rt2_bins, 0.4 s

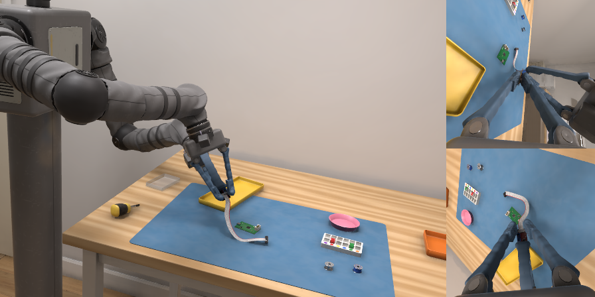R 613 -118 97, 48 -6 -88, -79 -47 -40, 16. L 593 -74 88, 61 -69 -39, -7 -53 84, 3. Camera 758 -1159 548, -15 94 -30, 98 18 10

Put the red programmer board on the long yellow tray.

0 129 127 130 126 129 128 254 128 128 128 128 128 128 254
